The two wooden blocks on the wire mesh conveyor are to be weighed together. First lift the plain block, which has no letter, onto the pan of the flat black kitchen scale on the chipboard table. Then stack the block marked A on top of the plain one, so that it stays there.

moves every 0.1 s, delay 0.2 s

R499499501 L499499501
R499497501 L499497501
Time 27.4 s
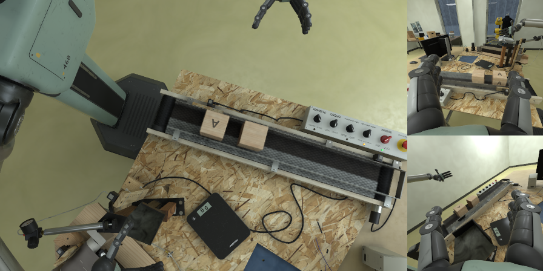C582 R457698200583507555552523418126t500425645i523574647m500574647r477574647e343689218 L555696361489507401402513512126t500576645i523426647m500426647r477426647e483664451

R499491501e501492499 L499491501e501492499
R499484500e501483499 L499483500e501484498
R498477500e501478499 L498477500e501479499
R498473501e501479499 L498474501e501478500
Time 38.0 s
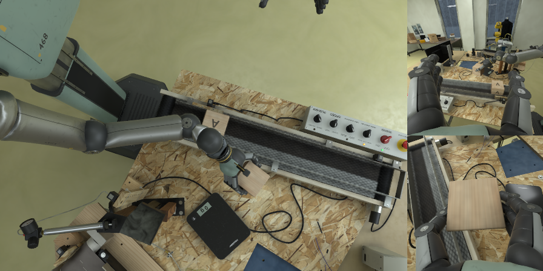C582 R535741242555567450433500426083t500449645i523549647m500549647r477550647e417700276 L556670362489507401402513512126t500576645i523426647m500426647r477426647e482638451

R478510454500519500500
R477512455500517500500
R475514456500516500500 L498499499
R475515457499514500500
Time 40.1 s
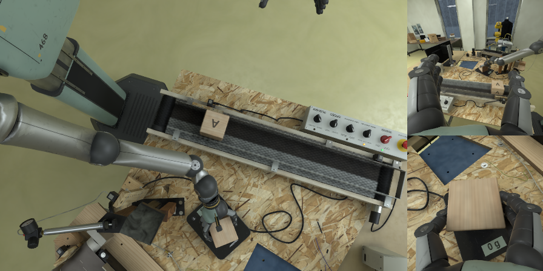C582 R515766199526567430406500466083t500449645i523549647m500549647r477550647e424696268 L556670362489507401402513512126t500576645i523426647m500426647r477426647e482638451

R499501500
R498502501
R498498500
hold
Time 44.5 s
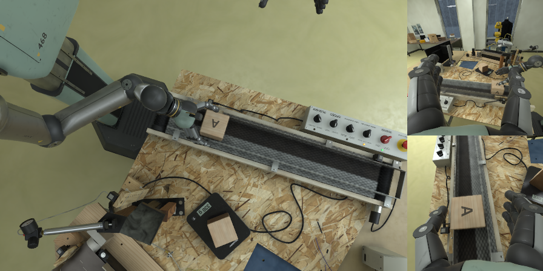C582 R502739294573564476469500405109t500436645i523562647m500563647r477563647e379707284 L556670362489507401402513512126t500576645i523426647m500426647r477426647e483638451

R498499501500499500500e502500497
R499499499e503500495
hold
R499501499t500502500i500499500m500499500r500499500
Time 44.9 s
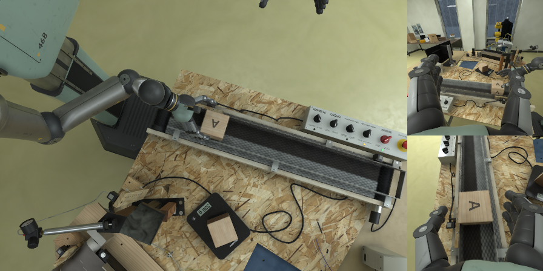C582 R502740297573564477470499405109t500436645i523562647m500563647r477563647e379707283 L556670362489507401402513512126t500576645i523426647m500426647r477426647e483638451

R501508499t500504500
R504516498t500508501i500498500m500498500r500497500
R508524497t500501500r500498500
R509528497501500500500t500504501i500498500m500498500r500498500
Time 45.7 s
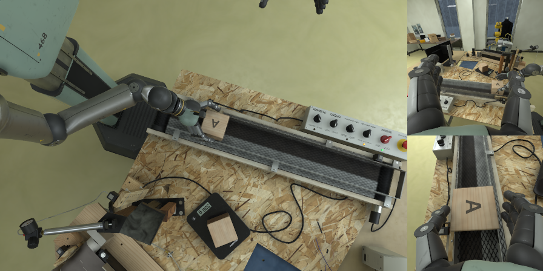C582 R507754296573565477470500405102t500441646i523560647m500560647r477560647e382707284 L556670362489507401402513512126t500576645i523426647m500426647r477426647e483638451

R500505499t500502500i500499500m500499500r500499500
Rt500509500i500495500m500495500r500495500
Rt500499500i500500499m500500499r500500499
Rt500506500i500496500m500496500r500496500
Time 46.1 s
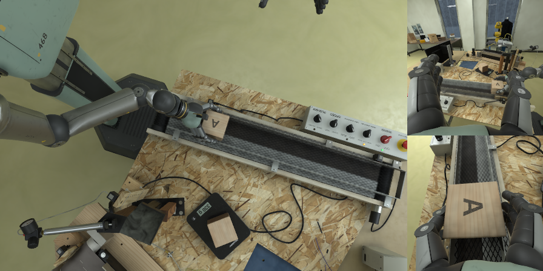C582 R508758295573565478471500404097t500443646i523557647m500558647r477557647e383707283 L556670362489507401402513512126t500576645i523426647m500426647r477426647e482638451

Rt500518499i500490500m500490500r500490500
R499499499t500532496i500483500m500483500r500482500
Rt500532495i500483500m500483500r500483500
Rt500533494i500481500m500481500r500481500
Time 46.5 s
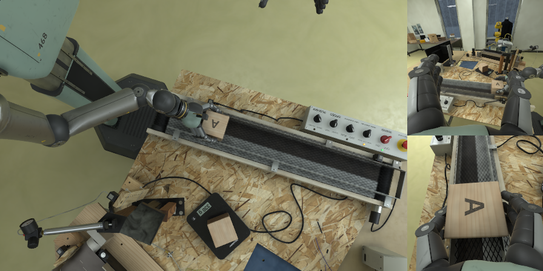C582 R508758295573565478471500404084t500450646i523552647m500552647r477552647e383707283 L556670362489507401402513512126t500576645i523426647m500426647r477426647e482638451

R499497499t500533494i500480499r500480499
R499495499
R499489500500500499500
R499482500
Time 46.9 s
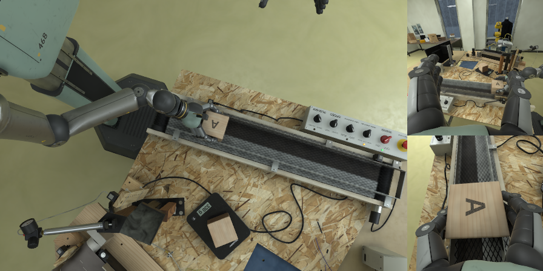C582 R508758295573565478471500404083t500451645i523552647m500552647r477552647e383707283 L556670362489507401402513512126t500576645i523426647m500426647r477426647e483638451

R499476500
R499472499
R499472499e505500499
R499476499e506500498
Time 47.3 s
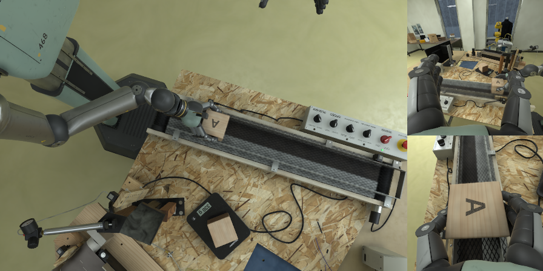C582 R508750295573564478471500404083t500451645i523552647m500552647r477552647e383707283 L556670362489507401402513512126t500576645i523426647m500426647r477426647e482638451

R499483499
R499489500
R499494500
hold
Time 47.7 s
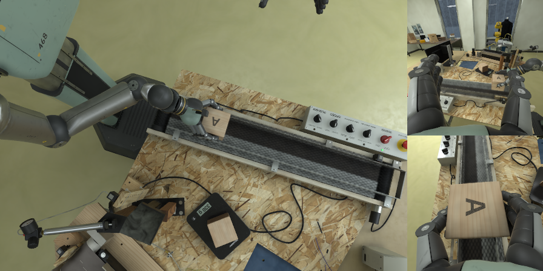C582 R508741295573564478471501404083t500451645i523552647m500552647r477552647e384707282 L556670362489507401402513512126t500576645i523426647m500426647r477426647e482638451

hold
R498498498
R500498491500502500500
R503498482500503500500
R507496470500506500500
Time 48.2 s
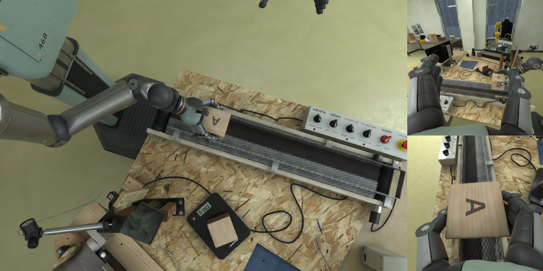C582 R508740295573564478470500405083t500451645i523552647m500552647r477552647e384707282 L556670362489507401402513512126t500576645i523426647m500426647r477426647e482638451

R510495459500509500500e514499492
R513495453500513500500e521498493
R514495449500515500500e526498497
R514494449500517500500e529497499
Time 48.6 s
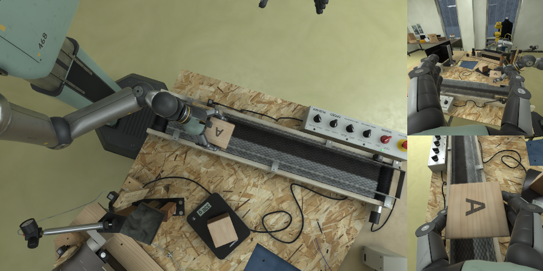C582 R512739280570564469460500408083t500451645i523552647m500552647r477551647e389707279 L556670362489507401402513512126t500576645i523426647m500426647r477426647e482638451

R512494449500518500500e533495499
R510494449499519500500e534493499
R507494449499519500500e534492498
R504494449500518500500e532491496
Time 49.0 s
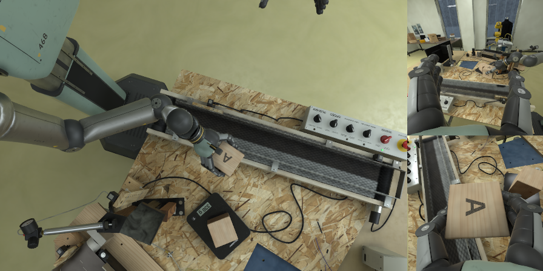C582 R518737257560564452437501422083t500451645i523552647m500552647r477551647e402705278 L556670362489507401402513512126t500576645i523426647m500426647r477426647e482638451

R501494448500518500500e531490493
R498494448500518501500e530490491
R495494448500517501500e527489489
R494497448499515500500e522489487
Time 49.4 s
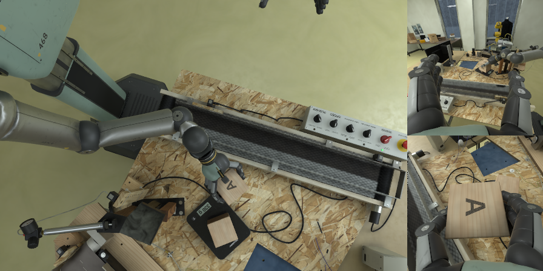C582 R520735234544564438418500442083t500451645i523552647m500552647r477551647e414701275 L556670362489507401402513512126t500576645i523426647m500426647r477426647e482638451

R492500447499513500500e518490485
R492506453500509500500e511493486
R493512460500506500500e505495488
R494516470
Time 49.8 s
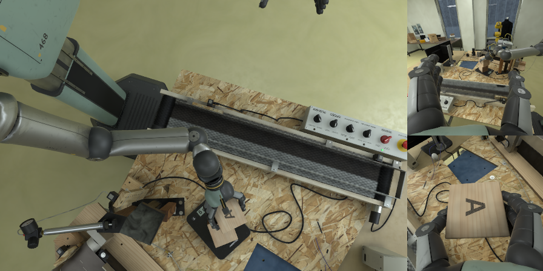C582 R518736208529564429407500463083t500451645i523552647m500552647r477551647e421697269 L556670362489507401402513512126t500576645i523426647m500426647r477426647e482638451

R495515477
R497512484
R498509490
R499504496500500499500
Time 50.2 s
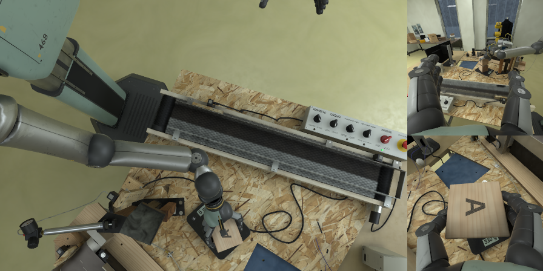C582 R516742198527564428406499465083t500451645i523552647m500552647r477551647e421697266 L556670362489507401402513512126t500576645i523426647m500426647r477426647e482638451

R498500499
hold
hold
hold
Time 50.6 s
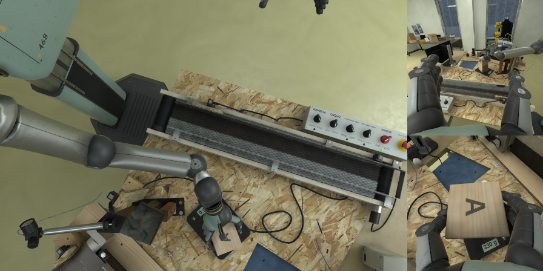C582 R516744196527564428406500465083t500451645i523552647m500552647r477551647e421697266 L556670362489507401402513512126t500576645i523426647m500426647r477426647e482638451

hold
R499499499
R499501499
R499502500
R498503501
R498503500
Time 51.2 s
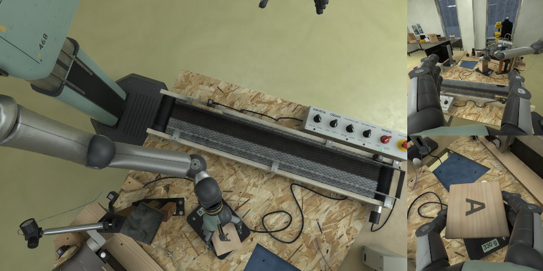C582 R516745196527564428406500465083t500451645i523552647m500552647r477551647e421697266 L556670362489507401402513512126t500576645i523426647m500426647r477426647e482638451

R498503500
R498498500
hold
hold
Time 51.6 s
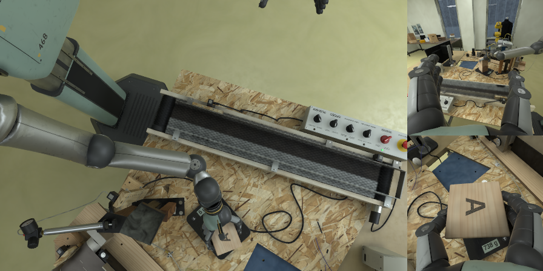C582 R516746196527564428406501465083t500451645i523552647m500552647r477551647e421697266 L555670362489507401402513512126t500576645i523426647m500426647r477426647e482638451

hold
hold
hold
Rt500521498i500488500m500489500r500488500
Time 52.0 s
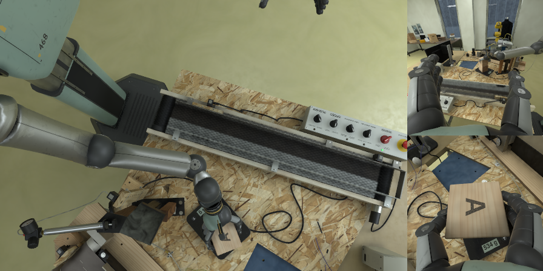C582 R516746196527564428406500465083t500451645i523552647m500552647r477551647e421697266 L556670362489507401402513512126t500576645i523426647m500426647r477426647e482638451

Rt500503500i500498500m500498500r500498500
Rt500499500i500501500m500501500r500501500
R499499500
Ri500501500m500501500r500501500
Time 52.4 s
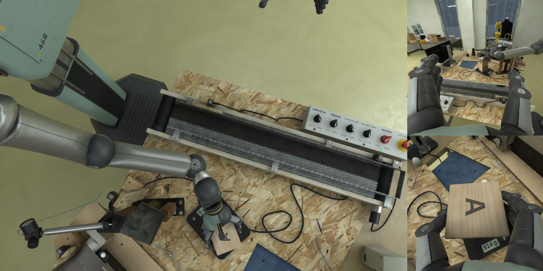C582 R516746196527564428406500465085t500449645i523552647m500552647r477552647e421697266 L556670362489507401402513512126t500576645i523426647m500426647r477426647e482638451

Rt500499500m500501500r500501500
Rt500496500i500504500m500504500r500504500
Rm500504500
Rm500502500r500502500
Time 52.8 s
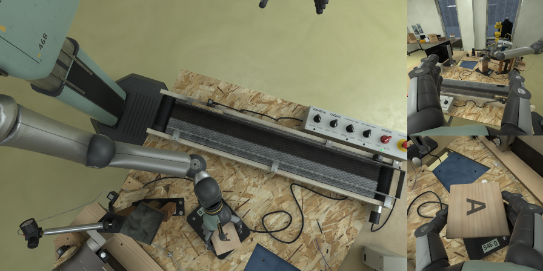C582 R516746196527564428406500465088t500448645i523554647m500554647r477554647e421697266 L556670362489507401402513512126t500576645i523426647m500426647r477426647e482638451

Rt500497500i500501500
R498497501t500495500i500502500m500502500r500502500
R497491504t500492500i500505500m500505500r500505500
R495482509500499500500t500490500i500508500m500509500r500508500
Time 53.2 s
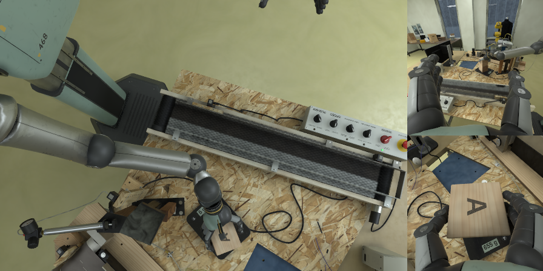C582 R516745196527564428406500465095t500445645i523558647m500557647r477557647e421697266 L556670362489507401402513512126t500576645i523426647m500426647r477426647e482638451

R494472515501495501500t500489500i500510500m500511500r500510500
R494467520502491501500t500491500i500509500m500511500r500510500
R497468524503487501500t500493501i500508500m500508500r500508500e484505495
R501473527503484502500t500494500r500506500e486504494
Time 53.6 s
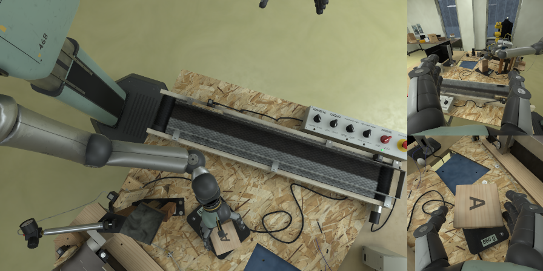C582 R515736202531565430408500460117t500433645i523568647m500568647r477567647e416699267 L556670362489507401402513512126t500576645i523426647m500426647r477426647e482638451

R506478529504483503500t500494499m500501500r500503500e491503497
R509482529504484502500t500496499e496502500
R510484529503486502500
R508487525502489501500
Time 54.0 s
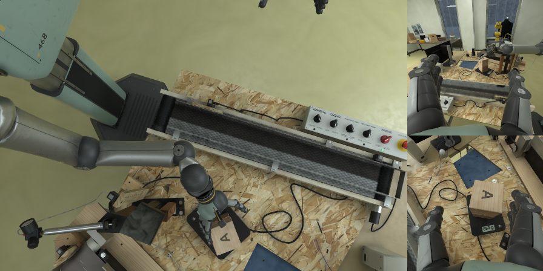C582 R517726215543569443420500439126t500426645i523574647m500574647r477574647e411701265 L555670362489507401402513512126t500576645i523426647m500426647r477426647e482638451

R506489518502493500500
R503493511501496500500
hold
R499499501
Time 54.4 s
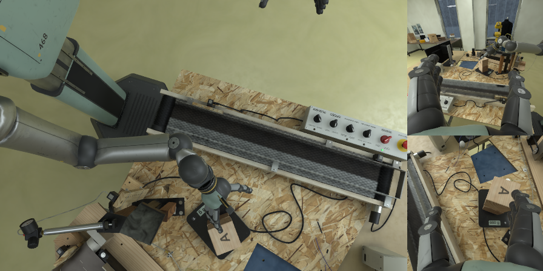C582 R520721225550572451430500429126t500424645i523574647m500574647r477574647e411701266 L556670362489507401402513512126t500576645i523426647m500426647r477426647e482638451

hold
hold
hold
R498499499
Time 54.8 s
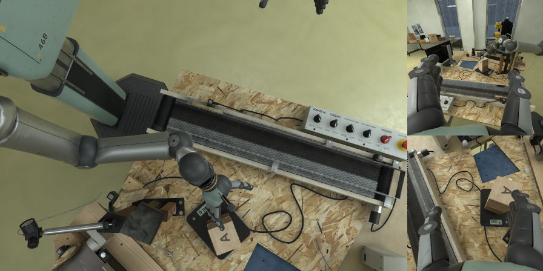C582 R521721226550572452431500428126t500424645i523574647m500574647r477574647e411701266 L556670362489507401402513512126t500576645i523426647m500426647r477426647e482638451

hold
hold
hold
hold
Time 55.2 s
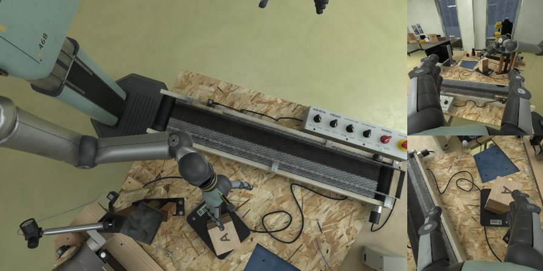C582 R521721226550572452431500428126t500424645i523574647m500574647r477574647e411701266 L556670362489507401402513512126t500576645i523426647m500426647r477426647e482638451

hold
hold
hold
hold
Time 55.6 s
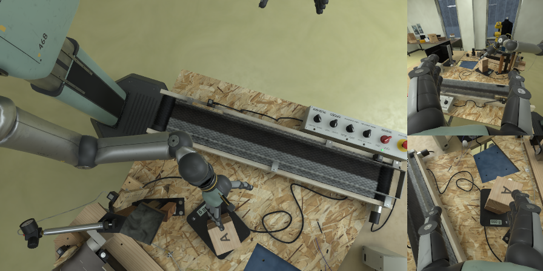C582 R521721226550572452431500428126t500424645i523574647m500574647r477574647e411701266 L556670362489507401402513512126t500576645i523426647m500426647r477426647e482638451

done
